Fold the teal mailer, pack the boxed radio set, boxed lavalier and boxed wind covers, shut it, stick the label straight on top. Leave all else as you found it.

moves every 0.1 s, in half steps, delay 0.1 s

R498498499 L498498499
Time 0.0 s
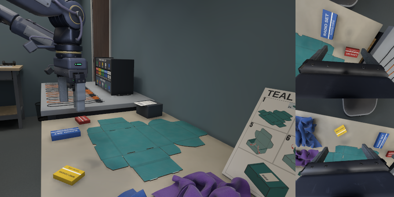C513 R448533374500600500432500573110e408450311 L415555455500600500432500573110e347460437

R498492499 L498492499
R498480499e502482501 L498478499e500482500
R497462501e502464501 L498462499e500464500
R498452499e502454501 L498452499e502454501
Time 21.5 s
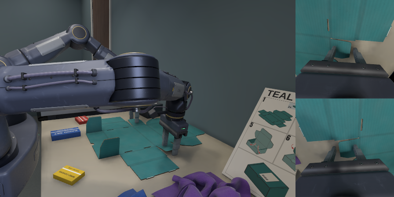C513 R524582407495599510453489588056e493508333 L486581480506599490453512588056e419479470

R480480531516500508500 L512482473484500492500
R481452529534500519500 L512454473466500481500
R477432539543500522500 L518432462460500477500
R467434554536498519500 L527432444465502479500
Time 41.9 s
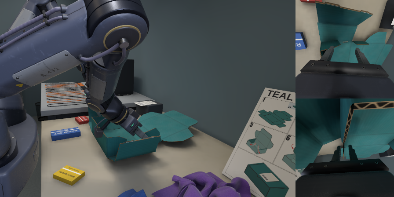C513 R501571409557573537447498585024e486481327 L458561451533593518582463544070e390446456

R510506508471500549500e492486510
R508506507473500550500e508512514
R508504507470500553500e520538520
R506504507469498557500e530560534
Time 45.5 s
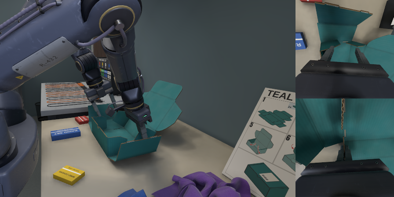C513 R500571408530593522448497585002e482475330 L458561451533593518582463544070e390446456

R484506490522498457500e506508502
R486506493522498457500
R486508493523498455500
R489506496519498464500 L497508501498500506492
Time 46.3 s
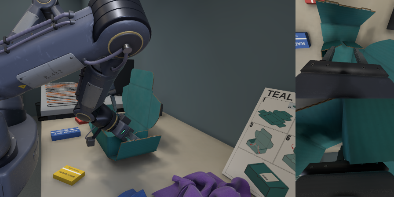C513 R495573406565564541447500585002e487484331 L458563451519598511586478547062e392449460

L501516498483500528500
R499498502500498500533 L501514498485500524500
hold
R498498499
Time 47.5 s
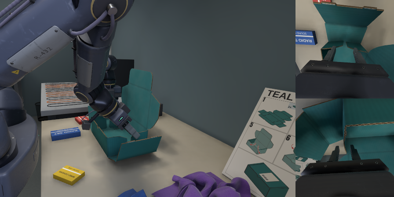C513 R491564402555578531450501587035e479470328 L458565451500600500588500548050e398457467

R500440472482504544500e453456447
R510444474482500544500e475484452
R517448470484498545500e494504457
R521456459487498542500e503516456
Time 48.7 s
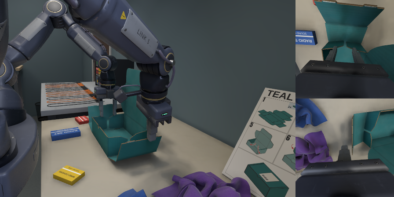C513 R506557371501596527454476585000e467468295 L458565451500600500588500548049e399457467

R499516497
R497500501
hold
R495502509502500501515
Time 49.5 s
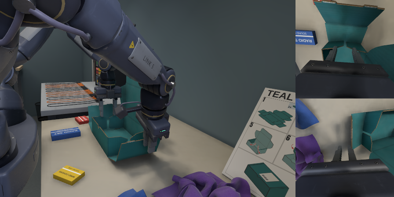C513 R503564377496594535454467583026e472476294 L458565451500600500588500548049e399457467

R464470557520500509500e510518497
R467480556521500512516
R465490560521500512500
R464498564519500511500
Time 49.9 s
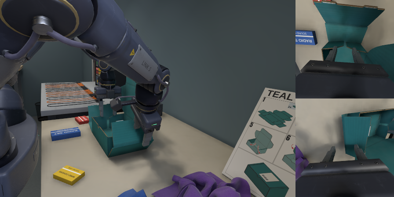C513 R497560389489587548458453577062e474479294 L458565451500600500588500548049e399457467

R463514565516500508500
R469528561
R472534554497500497500e526502556
R475534546488502487490e516474574
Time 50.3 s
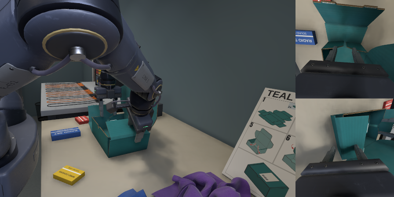C513 R490563402486582555460444573062e480484299 L458565451500600500588500548049e399457467

R482534525480506478500
R493534508474506471482
R499532497474508465500
R499534497476508461493e465428613
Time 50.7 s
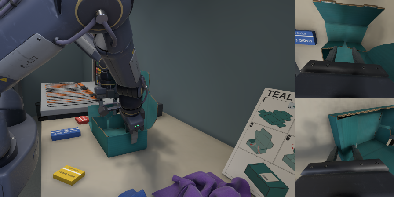C513 R488570407501590543455462581044e480475316 L458565451500600500588500548049e399457467

R500532494477506458500e463444612
R500530494479504458495e474472599
R503522492482504457500
R505514493488504462474
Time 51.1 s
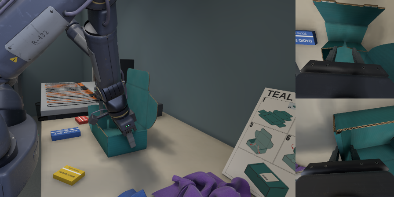C513 R488577406530591527451490587033e473463338 L458565451500600500588500548049e399457467

R510502489496502475500
R512500485500500489500
R512500485
R508500490
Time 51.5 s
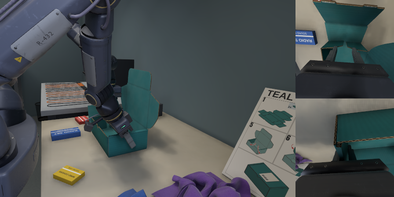C513 R489577404543587526451498587014e473463344 L458564451500600500588500548048e399457467

R503502499
R503502499498502499500
hold
hold
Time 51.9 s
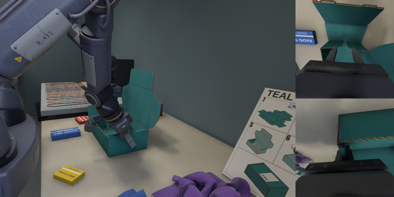C513 R490577404544587524451500587009e473463344 L458565451500600500588500548048e399457467

R503508499
R503516499
R503520499
R503524499
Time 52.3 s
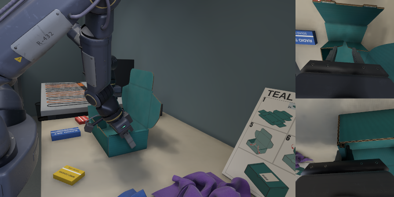C513 R490577404544586524451500587010e473463344 L458565451500600500588500548048e399457467

R503526497
R503526497
R503526499
R503526499
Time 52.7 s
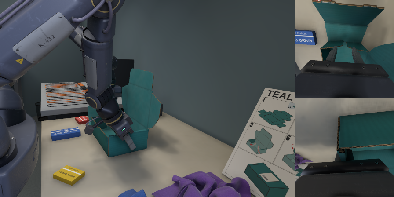C513 R490579404544587524451500587010e474465345 L458565451500600500588500548048e399457467

R503526497
hold
hold
hold
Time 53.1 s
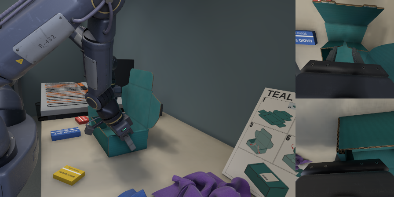C513 R490579404543587524451500587010e474465345 L458565451500600500588500548048e399457467

hold
hold
hold
R503512499 L497476503500496500500
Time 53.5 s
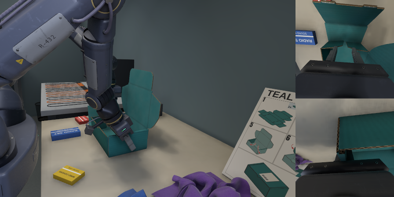C513 R490579404543587524451500587009e474465345 L458565451500600500588500548047e399457467

R503504499 L498450506500490500460
R503502499 L499444508499474497460
R503500499 L497462508497458497460
L497476509496446494461
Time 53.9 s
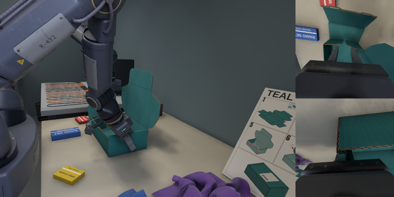C513 R490580404543587524451500587009e474465345 L458557453501600499581500559032e394454465

L498482512496444494500
L498484512495442496500
L496486511495442496500
L496484511496442494500
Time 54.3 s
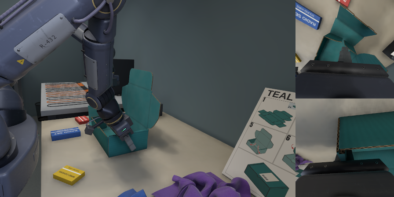C513 R490579404543587524452500587009e474465345 L458553455505600497550500586000e390451464

L496484511496442494500
L498484512495442496500
L498486512495442496500
L497484514498442495500
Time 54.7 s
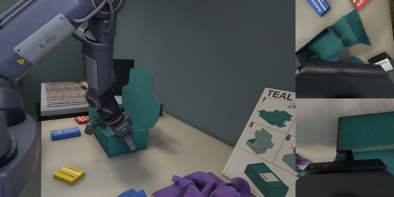C513 R490579404543587524452500587009e474465345 L457550458510599497511502599000e387448461

L495484513498442495500
L495484513495440496500
L495486515495444496500
L485490529493454495500
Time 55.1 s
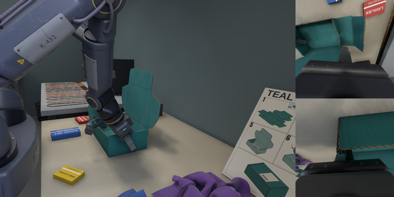C513 R490579404543587524452500588009e474465345 L457547461514599499469505595000e384445458

L475492546492468493500
L461498567489482494500
L452504580489494494500
L454522575488500493500
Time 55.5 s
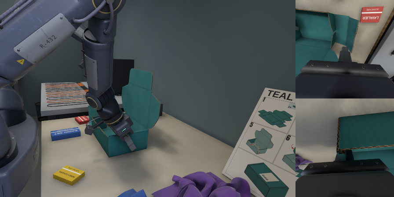C513 R490579404543587524452500588009e474465345 L451546472518598496451513586000e378444459

L462542563488500491500
L474570542488500491500
L485584522486500491515
L505572487484500492500
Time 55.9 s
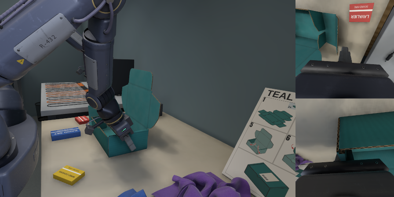C513 R490579404543587524452500588009e474465345 L444557484524596487452523584000e375448467

L522542457484500490532
L532502441486500491500
L533478440484500490540
L532470441483500489540
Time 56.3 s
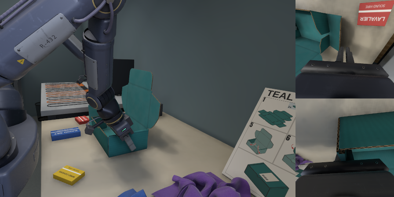C513 R490579404543587524452500588009e474465345 L449563476530592476453536581015e378454473

L532476441479500488540
L533486440479500488500
L536496436479500488500
L537512439484502490500
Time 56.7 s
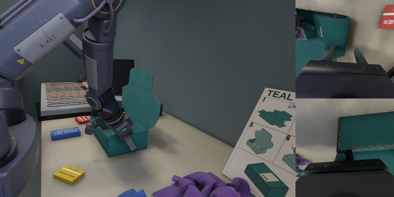C513 R490579404543587523452500588009e474465345 L456559464537585463457551575062e377455475

L538526442490500492500
L534534447503498499500
L528534453514498503490
L516534468527496508500
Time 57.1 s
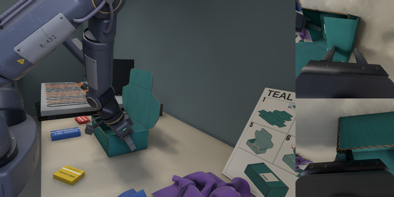C513 R490580404543587523452500588009e474465345 L463565452540583461458554573062e384459478

L505534487535494509482
L499532497541494504500
L496534501544492501490
L494534504547492500500
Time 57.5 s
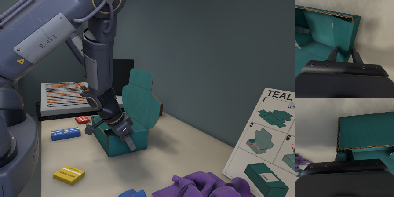C513 R490580404543587523452500588009e474465345 L465571450538591485453533582040e396454464

L495532502548494498495
L496524505547496494500
L495516507543498492474
L495506515530498494500
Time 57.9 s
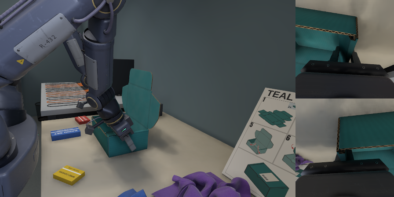C513 R490580403543587523452500588009e474465345 L464577451541590516451507587029e411451434

L493502519514498497500
L492502521505498498500
L493502514
hold
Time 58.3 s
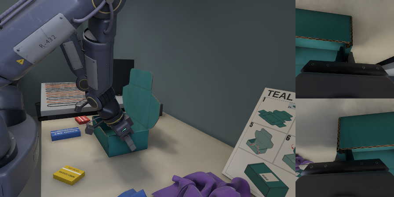C513 R490579404543587523452500588009e474465345 L463576453545586524451502587010e415452423

hold
L499504502499498502497
L499508502
L499514502
L499520502
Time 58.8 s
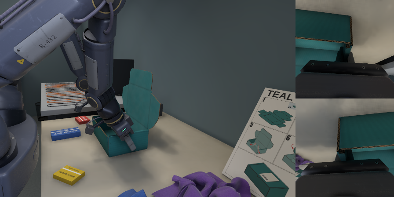C513 R490579404543587523452500588009e474465345 L463576453544586524451501587009e415452422

L499524502499498502509
L499528502
L497532503
L497534503
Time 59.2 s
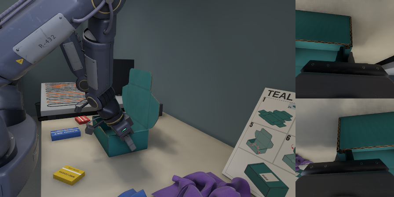C513 R490579404543587523452500588009e474465345 L463577453544586524452500588010e416453422

L499522502
L499522502
hold
hold
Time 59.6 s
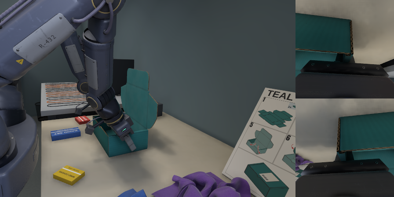C513 R490579404543587523452500588009e474465345 L463580453542588524451500587010e418455423

hold
hold
R500496500501498496523 L501504504502498494522
R500494500 L501492504
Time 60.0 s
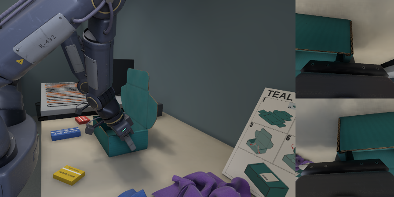C513 R490579404543587523452500588009e474465345 L463580453542588523451500587010e418455423

L501490504
L499492502
R498496499
hold
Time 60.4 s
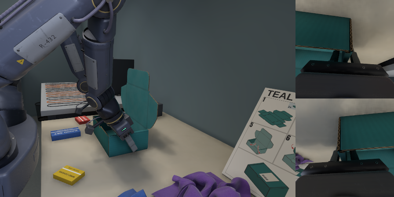C513 R490579404544587524452500588032e474465344 L463579453543587524450501587032e417454423

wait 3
R498500499
hold
R497500501
R497500501
hold
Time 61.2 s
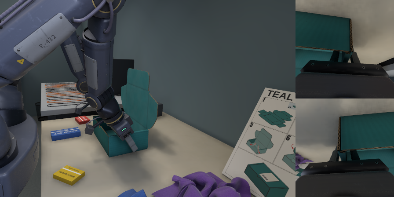C513 R490579404544587524452500587032e474465344 L463579453544587524450501587032e417454423

hold
R498456499 L498458499
R498412499 L498418499
R494390498500500500500 L496396501500500500500
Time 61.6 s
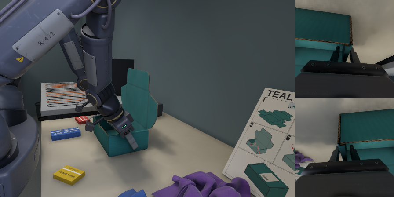C513 R490573404544587524452500588032e472463343 L463573454544587524450501587032e415452422

R491400488497500503500 L489404500499500502500
R485426458494500511500 L466426505497500509500
R476448425489502519500 L438444507491502518500
R467470398486502527500 L409464511487502525500
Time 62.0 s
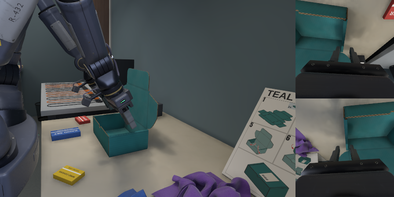C513 R488555398540589522452500588032e459449332 L458555454540589523450500587032e396441420

R461478390483500528500 L395474513483502528500
R460480383483500530500 L384478513482502532500
R461482392483502528500 L393480512483502530500
R473490428489502519500 L429488508489502519500
